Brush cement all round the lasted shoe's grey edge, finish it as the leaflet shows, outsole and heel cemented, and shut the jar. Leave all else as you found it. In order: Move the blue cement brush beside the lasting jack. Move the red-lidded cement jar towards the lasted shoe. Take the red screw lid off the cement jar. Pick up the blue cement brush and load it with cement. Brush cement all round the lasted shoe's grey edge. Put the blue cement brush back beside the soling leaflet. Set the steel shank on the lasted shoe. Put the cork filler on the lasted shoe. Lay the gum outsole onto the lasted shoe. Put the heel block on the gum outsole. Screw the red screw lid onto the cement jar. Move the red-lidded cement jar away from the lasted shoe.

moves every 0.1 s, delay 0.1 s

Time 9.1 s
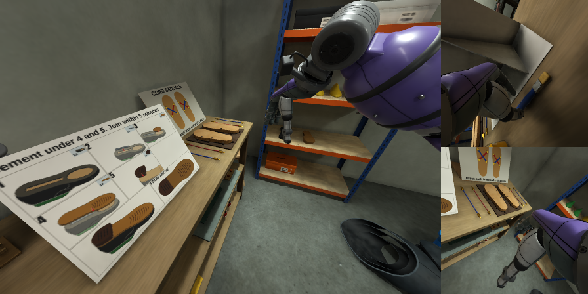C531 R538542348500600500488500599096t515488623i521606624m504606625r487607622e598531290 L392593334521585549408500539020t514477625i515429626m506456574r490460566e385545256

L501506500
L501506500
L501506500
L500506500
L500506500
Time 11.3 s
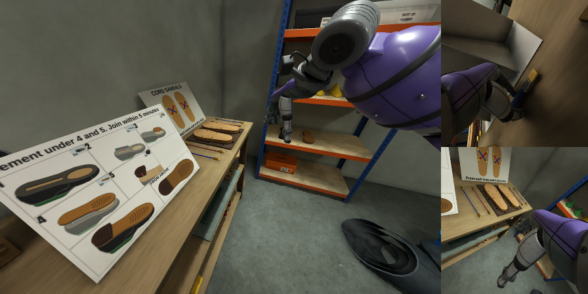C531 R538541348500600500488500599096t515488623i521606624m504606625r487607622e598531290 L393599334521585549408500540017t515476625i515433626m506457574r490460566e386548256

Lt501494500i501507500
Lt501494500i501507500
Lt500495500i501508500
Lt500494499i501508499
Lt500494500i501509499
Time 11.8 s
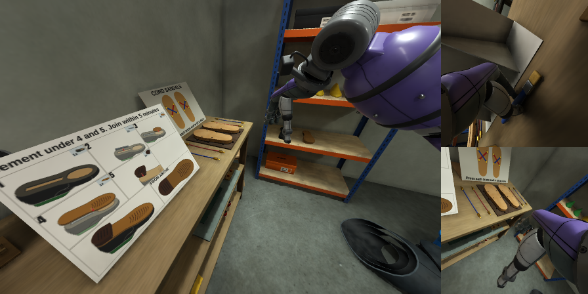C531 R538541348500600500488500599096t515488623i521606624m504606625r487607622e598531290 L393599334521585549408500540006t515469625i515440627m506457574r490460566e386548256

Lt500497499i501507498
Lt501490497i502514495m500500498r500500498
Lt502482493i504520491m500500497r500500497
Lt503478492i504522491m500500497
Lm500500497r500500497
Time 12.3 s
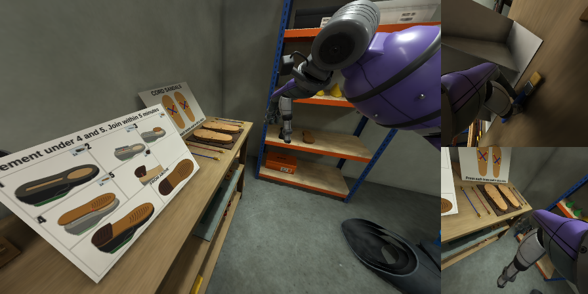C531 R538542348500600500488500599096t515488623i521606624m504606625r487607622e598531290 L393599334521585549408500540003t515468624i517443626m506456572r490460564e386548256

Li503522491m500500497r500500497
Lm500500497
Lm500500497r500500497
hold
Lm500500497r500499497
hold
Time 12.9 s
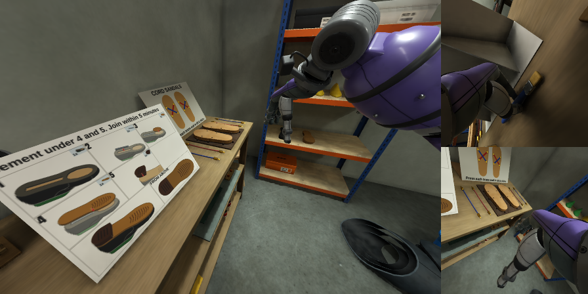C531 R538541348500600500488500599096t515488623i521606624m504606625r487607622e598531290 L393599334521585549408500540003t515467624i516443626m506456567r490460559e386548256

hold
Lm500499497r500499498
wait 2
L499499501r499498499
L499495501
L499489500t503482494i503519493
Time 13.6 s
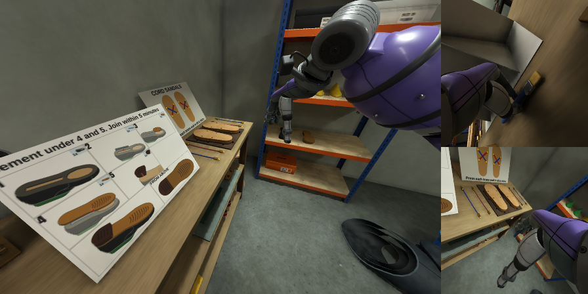C531 R538541348500600500488500599096t515488623i521606624m504606625r487607622e598531290 L392599334521585549408500540003t515467624i516443626m506455563r490457556e386548257

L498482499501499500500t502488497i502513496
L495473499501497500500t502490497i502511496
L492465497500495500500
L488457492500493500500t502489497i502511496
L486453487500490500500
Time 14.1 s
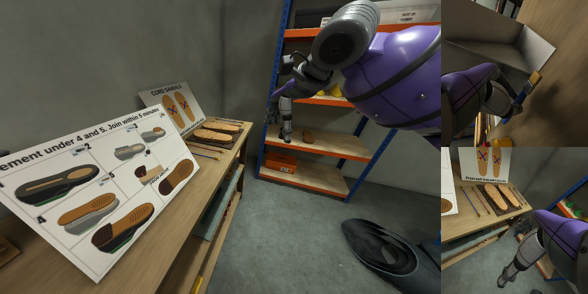C531 R538542348500600500488500599096t515488623i521606624m504606625r487607622e598531290 L390586333518585550406500535004t515468625i516443626m506455563r489456555e384544254

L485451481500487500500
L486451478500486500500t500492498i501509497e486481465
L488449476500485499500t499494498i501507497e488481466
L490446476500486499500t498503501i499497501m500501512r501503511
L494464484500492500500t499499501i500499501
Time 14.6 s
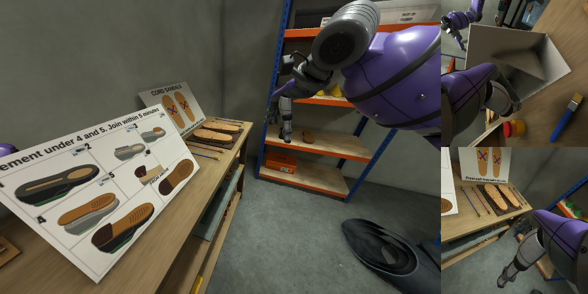C531 R538542348500600500488500599096t515488623i521606624m504606625r487607622e598531290 L382560323506585553401500511000t516462623i517451624m506455563r489456555e377535238

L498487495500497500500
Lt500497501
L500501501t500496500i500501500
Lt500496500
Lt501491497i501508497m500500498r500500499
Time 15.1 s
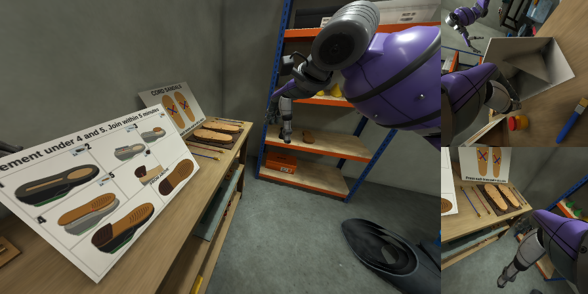C531 R538542348500600500488500599096t515488623i521606624m504606625r487607622e598531290 L381553320503585553400500506000t515461625i517448626m506456575r490459566e376533233

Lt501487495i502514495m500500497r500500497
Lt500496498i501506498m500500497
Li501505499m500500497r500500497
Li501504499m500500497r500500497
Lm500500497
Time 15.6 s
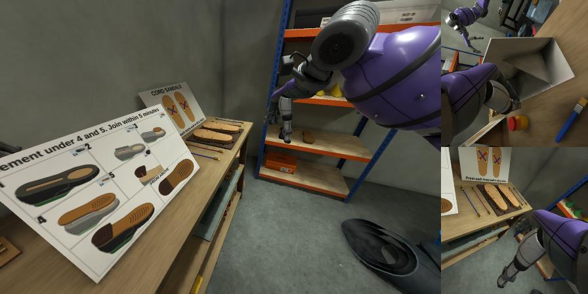C531 R538542348500600500488500599096t515488623i521606624m504606625r487607622e598531290 L381553320503585553400500506000t515460624i517449625m506456571r490459563e376533234

Lt501496499i501503499
Lt500502500i500495501m500501502
Lt500519503i500478504m499499521
Lt500530503i502460503m498481546r500500502
Lt501541500i504454500m499449552r500500504
Lt500537496i506462495m501440535r500500505
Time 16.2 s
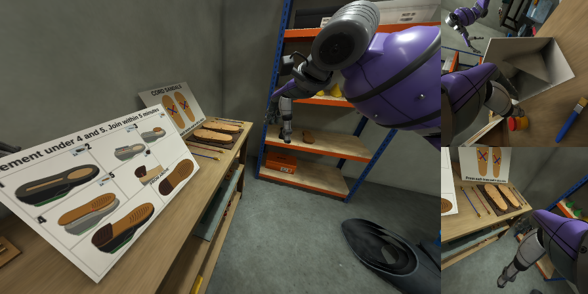C531 R538542348500600500488500599096t515488623i521606624m504606625r487607622e598531290 L381554320503585553400500506030t515482628i518423629m505450603r490459562e376533234

Li505479495
Li503490497m501479500
hold
L500501500499499500500t500497501i500501500m500502500
L499505502497497500500t500491501i500507500m500510500
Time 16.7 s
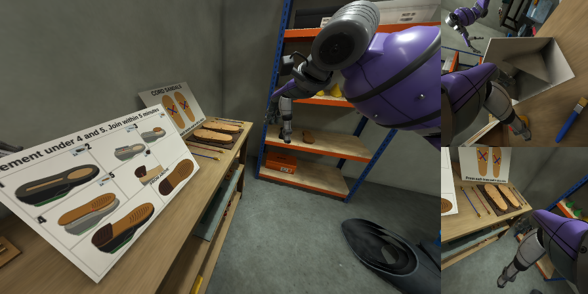C531 R538542348500600500488500599096t515488623i521606624m504606625r487607622e598531290 L381554320503585553400500506096t515512623i523397625m506395625r490459566e376533234

L497511506494494499500t500489501i500509500m500512500
L495522511488489497500t500494500m500504500
L494532514483484496500t500496500i500501499m500504500
L493540516480482497500t500496501
L493542516481482497500t501489501i500503500m500507499r500500498
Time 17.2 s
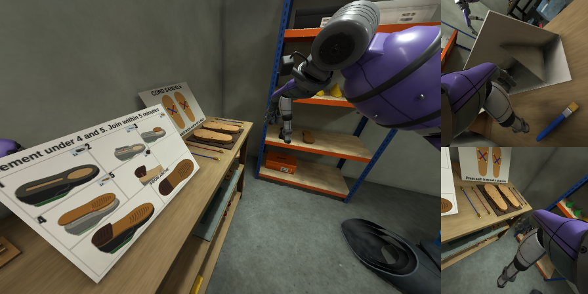C531 R538542348500600500488500599096t515488623i521606624m504606625r487607622e598531290 L379564324498594535401503487080t515501624i523406625m506405625r490459566e377534239

L494543514483485497500t500498500i500501500m500501500r500501500
L495542512486487498500t500492500i500505501m500503500r500500499
L496537510489490498500t500505499i500499500m500498500r500500501
L497532508491491499500
L498523505494494499500
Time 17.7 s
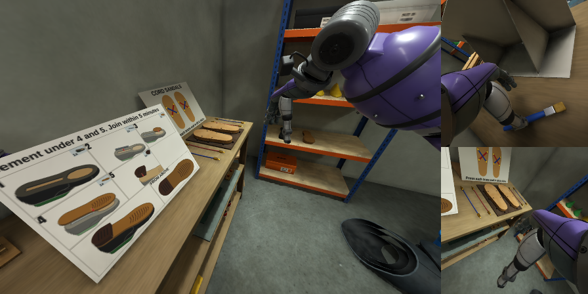C531 R538542348500600500488500599096t515488623i521606624m504606625r487607622e598531290 L376586329498600508407502463071t515495625i523409626m506409625r490460565e383540253

L499515503496496500500m500499500
L499506502
hold
hold
L500500500
hold
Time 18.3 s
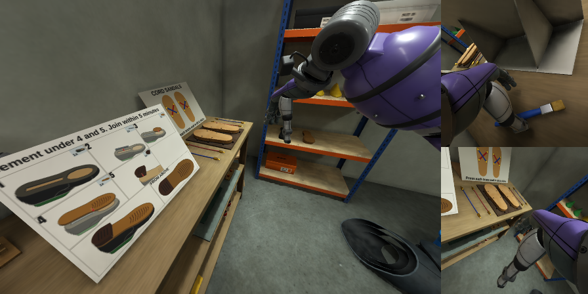C531 R538542348500600500488500599096t515488623i521606624m504606625r487607622e598531290 L376591330498600503409500458077t515499624i523407625m506408625r490460566e386542258

L500502500
L500504500e499498502
L500506500
L500506500
L500507500
L500506500
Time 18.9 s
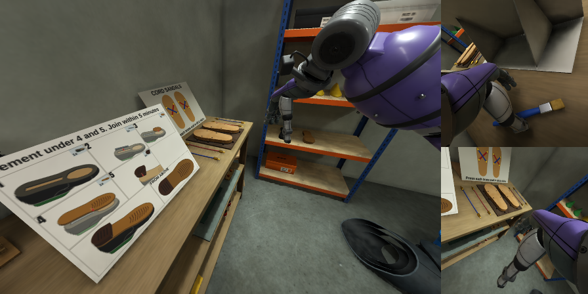C531 R538541348500600500488500599096t515488623i521606624m504606625r487607622e598531290 L376593330498600503409500459077t515499624i523407625m506408625r490460566e386542258

L500506500
L500506500
L500506500
L500506500
L500506500
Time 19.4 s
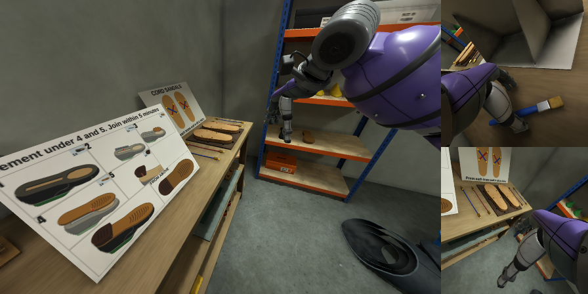C531 R538541348500600500488500599096t515488623i521606624m504606625r487607622e598531290 L376596331498600503409500459077t515499624i523407625m506408625r490460566e386543258

L500506500
L501505500
L501506500
L500506500
L500500500
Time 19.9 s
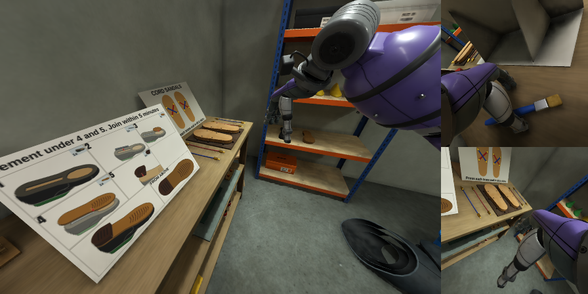C531 R538541348500600500488500599096t515488623i521606624m504606625r487607622e598531290 L376599330498600503409500459077t515499624i523407625m506408625r490460566e386545258

hold
hold
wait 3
Lt500498500m500501500
Lt500493500i500506500m500506500
Lt500487500i500512500m500512500
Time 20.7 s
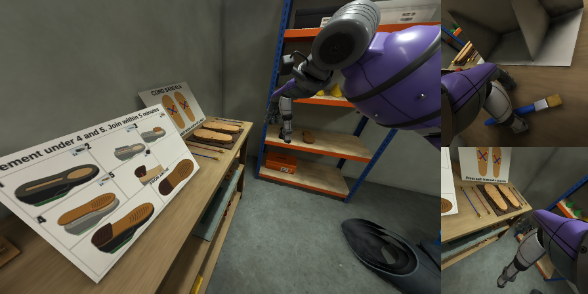C531 R538541348500600500488500599096t515488623i521606624m504606625r487607622e598531290 L376599330498600503409500459076t515499624i523407625m506408625r490460566e386545258

Lt500487500i500512500m500512500
Lt500488500i500512500m500512500
Lt500490500i500512500m500512500
Lt500491500i500512500m500510500
Lt500497500i500502500m500502500
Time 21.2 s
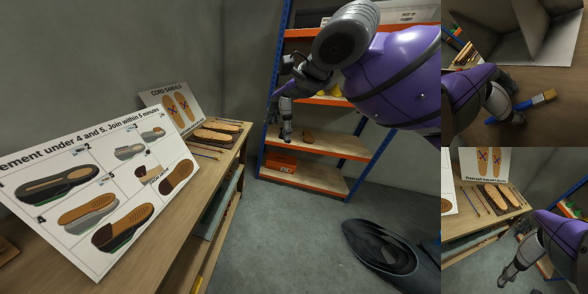C531 R538541348500600500488500599096t515488623i521606624m504606625r487607622e598531290 L376599330498600503409500459041t515481624i523424625m506426625r490460566e386545258

Lt501489498i500505499m500505499r500500497
Lt501482496i499509498m500509497
Lt501482495i499510498
Lt501486496i499509498m500508498r500500497
Lt499513503i501496501m500494502r500500503
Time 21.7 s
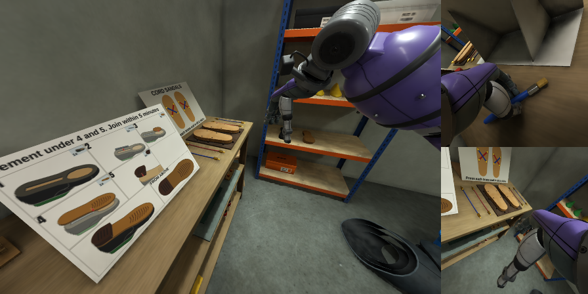C531 R538541348500600500488500599096t515488623i521606624m504606625r487607622e598531290 L376599330498600503409500459013t516463621i523435624m506436623r490460563e386545258

Lt498517504i501494502m500492503
Lt498518504i502493502m500491503
Lt499506501i501496501m500497501
Lt500499500m500501500
hold
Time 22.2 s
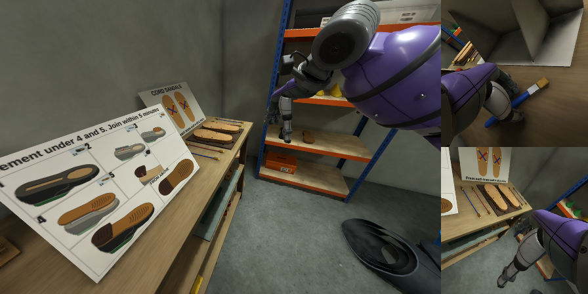C531 R538541348500600500488500599096t515488623i521606624m504606625r487607622e598531290 L376599330498600503409500459035t514479625i524430625m506428626r490460566e386545258

Li500498501
Lt500499500
Lt500498500i500500501m500502500
Lt500495500i500506500m500506500
L500502500t500495500i500507500
Lt500495500i500508500m500506500
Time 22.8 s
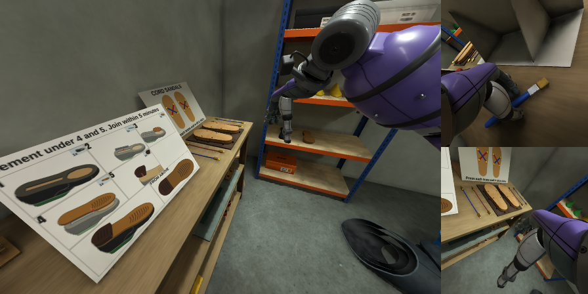C531 R538541348500600500488500599096t515488623i521606624m504606625r487607622e598531290 L376599331498600503409500459026t515474624i524432626m506433626r490460566e386545258

Lt500495500i500508500m500506500
Lt500496500i500508499m500506500
Lt500496500i500509499m500506500
Lt500495500i499508499m500506500
Lt500499499i499502499m500501499
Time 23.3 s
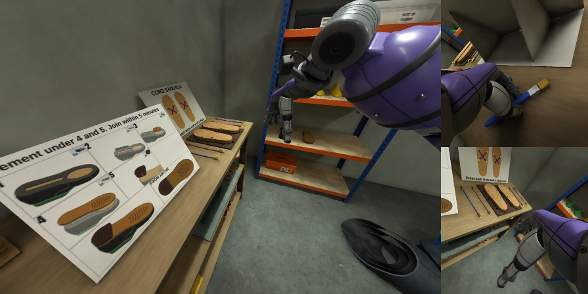C531 R538541348500600500488500599096t515488623i521606624m504606625r487607622e598531290 L376599331499600504409500459012t515469625i525442626m506442626r490460566e386545258

Lt501491497i499504498m500503498r500500499
Lt502484494i498507497m500506496r500500497
L499502500t502478492i498510496m500509495
Lt502480493i498511496r500500497
L499502500500500500500r500500497
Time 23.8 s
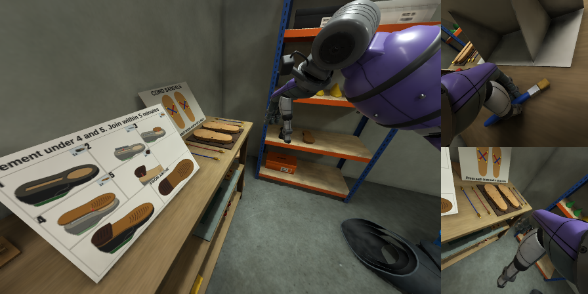C531 R538541348500600500488500599096t515488623i521606624m504606625r487607622e598531290 L376599331499600503409500459010t515467624i524442626m507443625r490459563e386545258

hold
Lr500500497
hold
Lr500499497
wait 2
Lr499499498
hold
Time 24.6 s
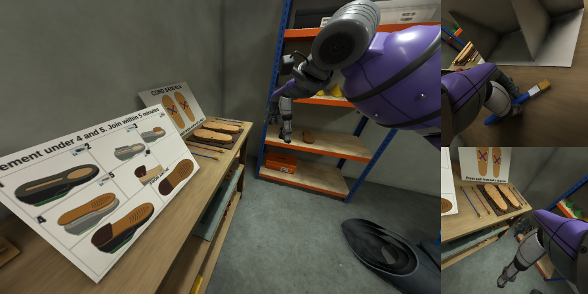C531 R538541348500600500488500599096t515488623i521606624m504606625r487607622e598531290 L376599331499600504409500458010t515467624i525443625m507443625r490458557e386545259

hold
L499499500
L499495500
L500489499
L501482498
L501471496
L501462493
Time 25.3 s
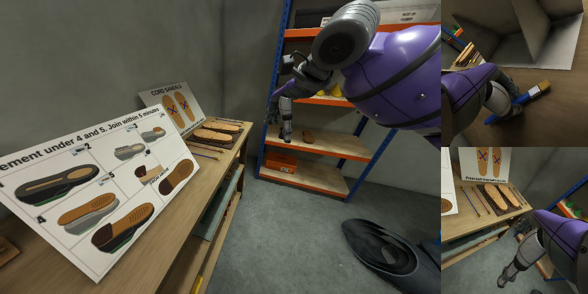C531 R538541348500600500488500599096t515488623i521606624m504606625r487607622e598531290 L376595330498600503409500459010t515467624i525443625m507443625r489458556e386543257

L502454490
L503450488
L502448487t504480493r500499500
L502447487e496480491
L501443487e498476496
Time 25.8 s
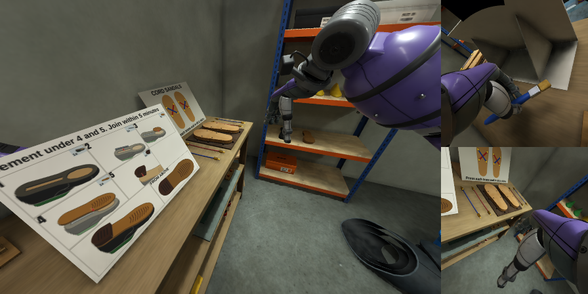C531 R538541348500600500488500599096t515488623i521606624m504606625r487607622e598531290 L377571325498600504409500458010t515467624i525443625m507443625r489457556e382535251

L501440486
L502439483499497499500
L504440481499495500500
L505450480500493500500
L506461481500493500500
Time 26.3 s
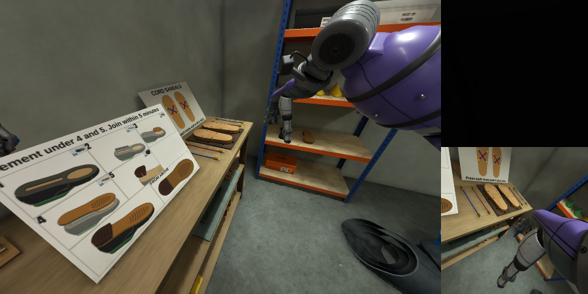C531 R538542348500600500488500599096t515488623i521606624m504606625r487607622e598531290 L378541317498600503411500455010t515467624i525443625m507443625r489457556e381524248

L505472484500493500500
L504481489500495500500
L502491494
L501498498499499499500
hold
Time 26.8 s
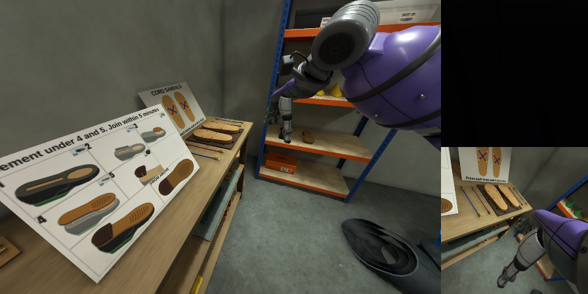C531 R538542348500600500488500599096t515488623i521606624m504606625r487607622e598531290 L380527310498600503415500447010t515467624i525443625m507443625r489457556e380521243

hold
hold
Rr500499500
Ri501500500m501500500r500480501
Ri502500500m502500500r501448487
Rr502437457
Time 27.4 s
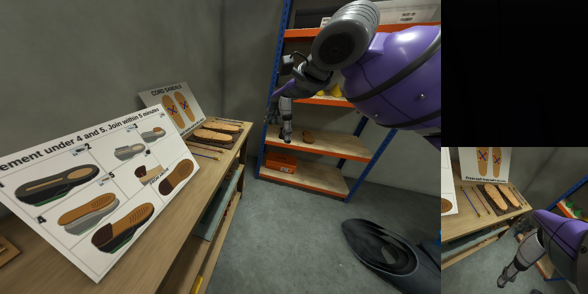C531 R538542348500600500488500599096t515488623i522605624m504606625r487595623e598531290 L380527310498600503416500446010t515467624i525443625m507443625r489457556e380521243

Ri502500500r502456447
Rr502484459
Rr501498485
Rr500500494
hold
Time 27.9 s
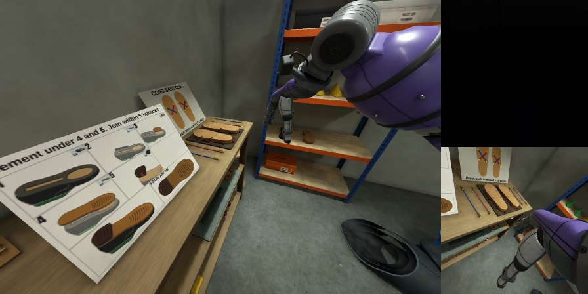C531 R538542348500600500488500599096t515488623i524605624m506606625r490540569e598531290 L380527310498600503416500446010t515467624i525443625m507443625r489457556e380521243

R499501499500500501500
R496503498498500504500
R491505496496501508500
R486507494495502512500
R481509491493503516500e502506498
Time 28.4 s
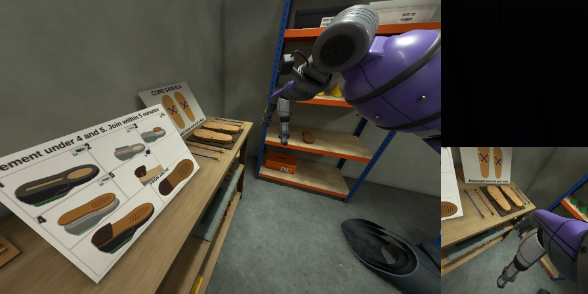C531 R536543346492600497489502599096t515488623i524605624m506606625r490540566e598532290 L380527310498600503416500446010t515467624i525443625m507443625r489457556e380521243

R477509487489504520500e505508496
R475508484486505523500e505510496 Le499496498
R472507481483507527500e505513495
R469503478478509531500e507513493 L500499500
R469499476473510533500
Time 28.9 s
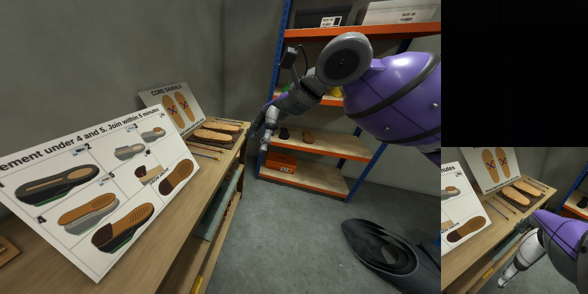C531 R521547337453585477493523597096t515488623i524605624m506606625r490540566e600537288 L380527310498600503416500446010t515467624i525443625m507443625r489457556e380520243

R470491475469512534500
R472485475463514536500e508517490
R477479477457516536500e509516488
R483473481451516536500e510517486
R490470487446516536500
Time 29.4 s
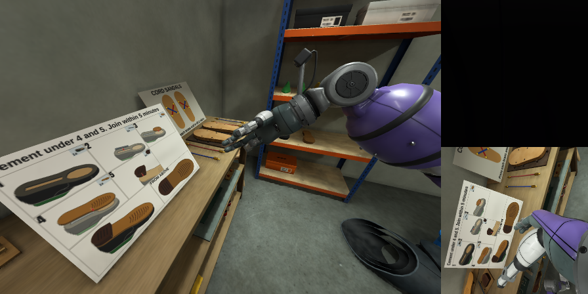C531 R505537324410518461485572568096t515488623i524605624m506606625r490540566e604545284 L380527310498600503416500446010t515467624i525443625m507443625r489457556e380520243

R497468495440515536500
R505469503435514534500
R512473511432511532500
R518479517430509532500
R523487523427506532500
